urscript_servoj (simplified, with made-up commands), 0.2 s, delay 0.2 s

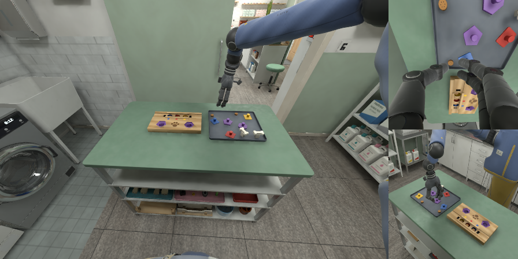R joints 120 21 -130 82 -58 39 -27, 897 -121 116, -6 15 -99, -100 1 6, 20, tips 0 -22 177, 15 21 178, -15 21 178. Torso joints 594. Base. Camera 141 0 556, 74 4 -67, 6 -100 0
servoj([2.1000, 0.3579, -2.2729, 1.4234, -1.0166, 0.6784, -0.4744])
rq_move(221)
set_thumb([0.000, -0.022, 0.177])
set_index([0.015, 0.021, 0.178])
set_middle([-0.015, 0.021, 0.178])
set_torso([0.594])
set_base([0.000, 0.000, 0.0000])

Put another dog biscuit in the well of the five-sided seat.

servoj([2.1029, 0.3687, -2.3148, 1.3707, -1.1327, 0.6494, -1.2127])
set_thumb([0.000, -0.023, 0.177])
set_index([0.015, 0.022, 0.178])
set_base([0.000, 0.000, 0.0001])
